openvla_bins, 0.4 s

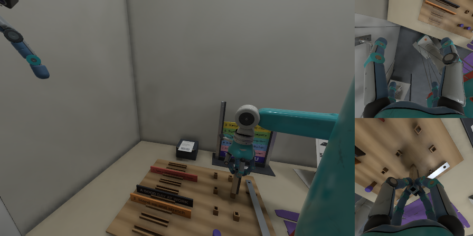R 222 199 457, 0 96 28, 96 8 -27, 18, tips 0 -15 122, 12 0 123, 0 17 122, -12 0 123. L -250 -53 131, 0 96 30, 70 -21 69, 126, tips 0 73 123, 73 0 123, 0 -73 123, -73 0 123. Base. Head -46 17. Camera 454, 0 -95 -30

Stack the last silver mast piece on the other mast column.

130 96 119 128 123 126 5 128 130 127 126 128 127 128 126 127 131 128 126 128 128 128 128 128 128 255 128 128 128 128 128 128 128 128 128 128 128 128 128 128 128 128 128
